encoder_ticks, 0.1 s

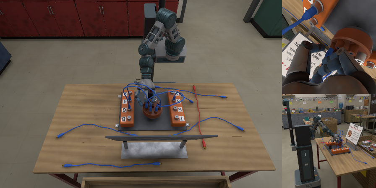R joints 104 35 24 120 -34 -1 -126, -208 -604 155, -2 -75 -66, 100 -4 2, 33, tips 0 -29 156, -15 0 130, 0 24 157, 23 0 97. Torso joints 571. Base. Camera -253 -1186 990, 1 62 -78, 100 -2 0
3236,2442,2319,3413,1663,2037,620,33,0,-29,156,-15,0,130,0,24,157,23,0,97,571,0,0,2048

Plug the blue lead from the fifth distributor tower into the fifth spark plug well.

3236,2442,2320,3412,1664,2037,620,30,0,-27,157,-17,0,127,0,23,157,23,0,99,571,0,0,2048
